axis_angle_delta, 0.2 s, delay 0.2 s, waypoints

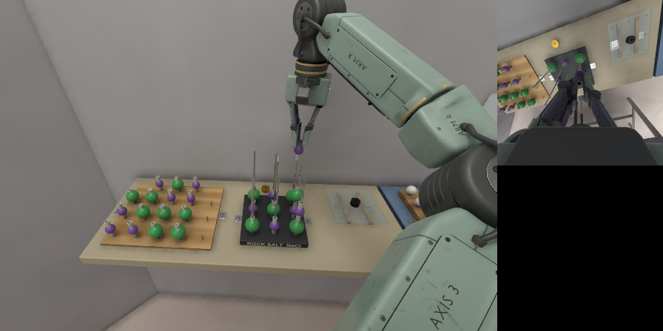R 740 -70 234, 0 0 -100, -26 -97 0, 9. Camera 243 8 501, 81 8 -58, 9 -100 0

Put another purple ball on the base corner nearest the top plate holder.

position: 0.0 -0.1 -7.1; rotation: 0.43 0.30 0.85 0.5; gripper: 0.8
